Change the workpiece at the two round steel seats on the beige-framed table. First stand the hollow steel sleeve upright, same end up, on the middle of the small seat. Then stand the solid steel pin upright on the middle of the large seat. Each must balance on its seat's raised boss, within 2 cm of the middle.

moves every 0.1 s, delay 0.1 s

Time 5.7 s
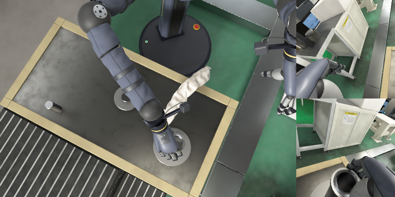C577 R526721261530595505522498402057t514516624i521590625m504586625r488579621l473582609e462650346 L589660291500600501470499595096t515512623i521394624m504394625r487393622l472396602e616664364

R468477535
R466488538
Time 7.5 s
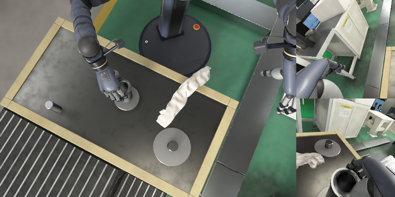C577 R476727316531595504521497402057t513516624i521589625m503585625r488578621l473582609e433716407 L588660291500600500470500595096t515512623i521394624m504394625r487393622l472396602e616664364

hold
hold
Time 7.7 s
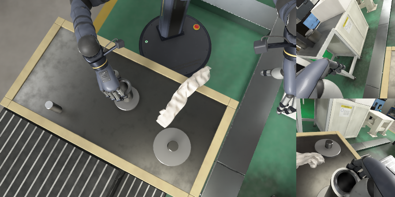C577 R476727316531595504522497402057t513516624i521590625m503585625r488578621l473582609e433716407 L588660291500600500470500595096t515512623i521394624m504394625r487393622l472396602e616664364

hold
R502494502
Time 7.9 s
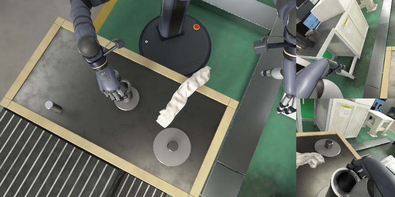C577 R475727316531595504522497402057t513516624i521590625m503585625r488578621l473582609e433716406 L588660291500600500470500595096t515512623i521394624m504394625r487393622l472396602e616664364

hold
R501494501499500500500
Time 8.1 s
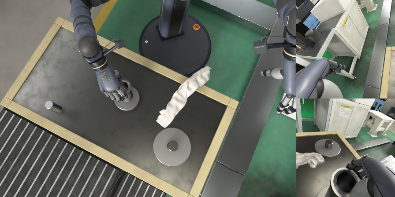C577 R476727316531595504522497402057t513516624i521590625m503585625r488578621l473582609e433716406 L588660291500600500470500595096t515512623i521394624m504394625r487393622l472396602e616664364

hold
hold
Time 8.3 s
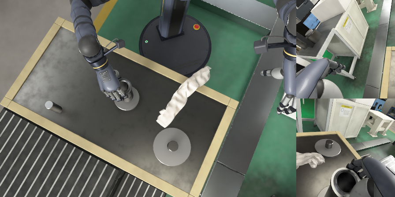C577 R476727316531595504522497402057t513516624i521590625m503585625r488578621l473582609e433716406 L589660291500600500470500595096t515512623i521394624m504394625r487393622l472396602e616664364

hold
R499501502
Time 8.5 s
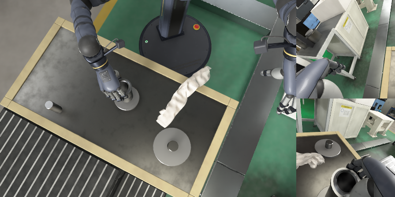C577 R476727316531595504522497402057t513516624i521590625m503585625r488578621l473582609e433716406 L588660291500600500470500595096t515512623i521394624m504394625r487393622l472396602e616664364

R498507501
R498506501
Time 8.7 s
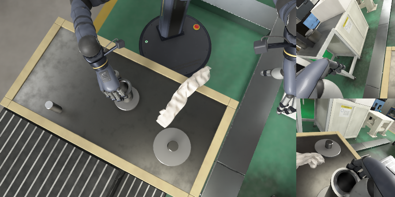C577 R476728316531595503522496402057t513516624i521590625m503586625r488578621l473582609e433717407 L589660291500600500470500595096t515512623i521394624m504394625r487393622l472396602e616664364

R499500500
R500498501r500501500
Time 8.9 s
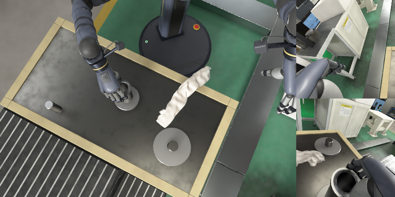C577 R475731316531595503522496402056t514516624i522589625m503585625r488578621l473582609e433718408 L589660291500600500470500595096t515512623i521394624m504394625r487393622l472396602e616664364

hold
R500498501
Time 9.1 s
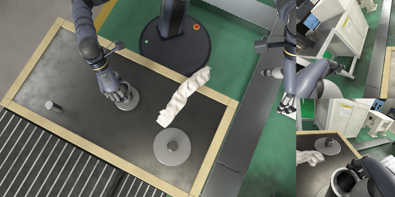C577 R475731316531595503522496402056t514516624i522589625m503585625r488578621l473582609e433718408 L589660292500600500470500595096t515512623i521394624m504394625r487393622l472396602e616664364

hold
R500502501t502521496i499486500m501492499r500499500
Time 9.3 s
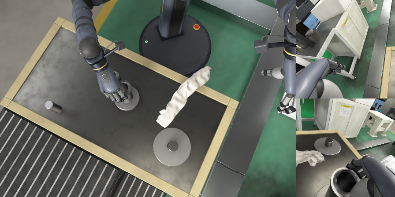C577 R475731316531595503522496402056t514516624i522589625m503585625r488579621l473582609e434718408 L589660292500600500470500595096t515512623i521394624m504394625r487393622l472396602e616665364

Rt500507499i500495500m500497500r500499500
Rt499499500i500501500m500501500r500501500l500501500
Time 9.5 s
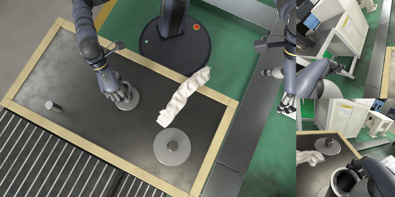C577 R475731316531595503522496402057t515515624i522590625m504585625r488578621l473582609e434718408 L589659292500600500470500595096t515512623i521394624m504394625r487393622l472396602e616664364

R500500500t499498500i500502500m500502500r500503500l500503500
Rt499498500i500503500m500504500r500505500
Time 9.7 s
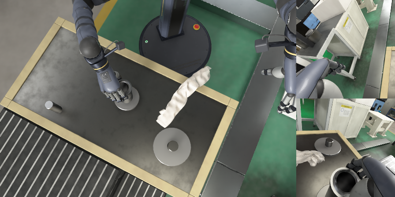C577 R475731316531595503522496402060t514513624i522591625m503586625r487580621l473584609e434718408 L589660292500600500470500595096t515512623i521394624m504394625r487393622l472396602e616665364

Rt500497500i500504500m500505500r500505500
Rt500483500i499511500m500511500r500514500l500508498
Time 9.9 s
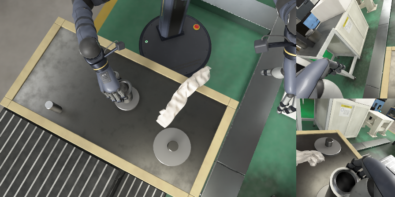C577 R475731316531595503522496402064t514512624i522593625m503589625r487583621l473585609e434718408 L589660292500600500470500595096t515512623i521394624m504394625r487393622l472396602e616665364

R500500500t501480500i499513499m500513500r500517500l500512496
Rt501485500i499507500m500508500r500514500
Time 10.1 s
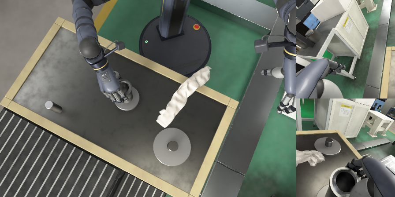C577 R475731316531595503522496402086t514499625i521603625m503597625r487594622l473592608e434718408 L589660292500600500470500595096t515512623i521394624m504394625r487393622l472396602e616665364

Ri500499501r500507500
Ri500495501
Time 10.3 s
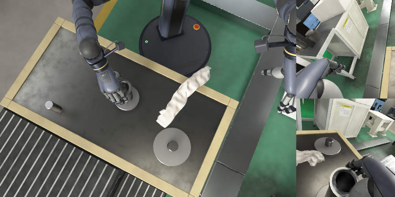C577 R475732316531595503522496402094t515493624i521604625m503601625r487599622l473597606e434718408 L589660292500600500470500595096t515512623i521394624m504394625r487393622l472396602e616665364

R500500500m501500500l500501500
R500501500i500502499
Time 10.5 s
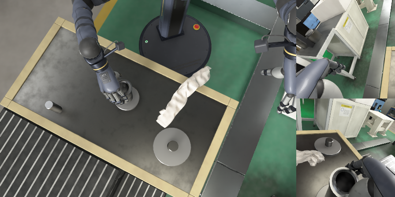C577 R475732316531595503522496402092t515493624i521600626m503600625r487601622l472597605e434718408 L589660292500600500470500595096t515512623i521394624m504394625r487393622l472396602e616665364

hold
Ri500505498l500501500
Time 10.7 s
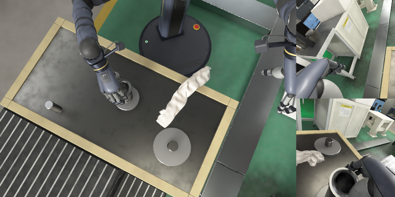C577 R475732315531595503522496402092t515493624i521599626m504600625r487601622l472598605e434718408 L589660292500600500470500595096t515512623i521394624m504394625r487393622l472396602e616665364

Ri500505497l500502499
Ri500505497
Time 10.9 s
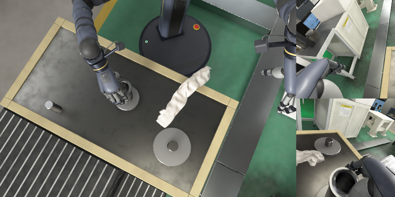C577 R475732316531595503522496402092t515493624i521600626m504600625r487601622l472599605e434718408 L589660292500600500470500595096t515512623i521394624m504394625r487393622l472396602e616665364

R500496500i500505497
R500489500i500506496
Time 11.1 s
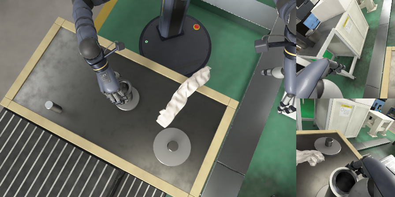C577 R475732316531595503522496402093t515493624i521601626m504600625r487601622l473598606e434718408 L589660292500600500470500595096t515512623i521394624m504394625r487393622l472396602e616665364

R496478500500501500500
R490467499500502500500i500498500
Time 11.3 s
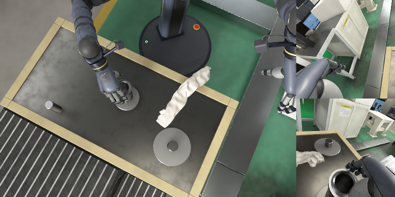C577 R474727316531595503521496402095t515493624i521605623m504600625r487601622l473597606e433717407 L589660292500600500470500595096t515512623i521394624m504394625r487393622l472396602e616665364

R479471497500503500500i500496502
R463490495500505500500e498496502
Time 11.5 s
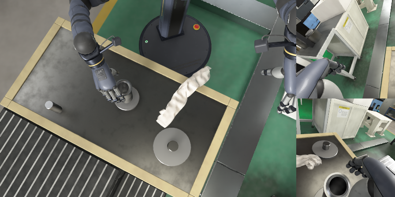C577 R470720315531595502519496402094t515493624i521603624m504600625r487601622l473597606e432714405 L589659292500600500470500595096t515512623i521394624m504394625r487393622l472396602e616664364

R453504494500506500500i500497501e500501507
R450510494501506500500e501503506
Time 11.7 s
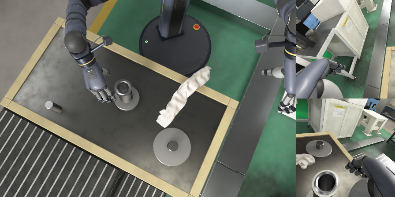C577 R462720314531595501515496401093t515493624i521601625m504600625r487601622l473597606e432714405 L589660292500600500470500595096t515512623i521394624m504394625r487393622l472396602e616664364

R450511494500505500500e500501504
R450511494500505500500
